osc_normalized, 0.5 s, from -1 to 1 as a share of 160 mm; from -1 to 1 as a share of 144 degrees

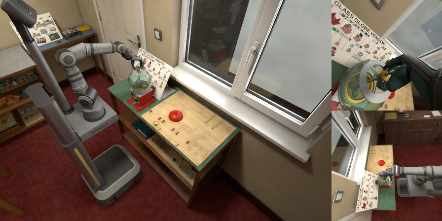R 457 2 1136, -1 -1 -100, 96 -27 -1, 34, tips 13 16 104, 20 63 105, 6 63 105. Base. Camera -182 -959 1920, 47 49 -74, 73 -69 0

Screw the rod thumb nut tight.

[0.001, -0.008, -0.005, 0.000, 0.003, 0.408, 0.19, 0.000, 0.007, 0.000, 0.000, -0.009, 0.000, 0.000, -0.013, 0.005, 0.000, 0.000, 0.000]
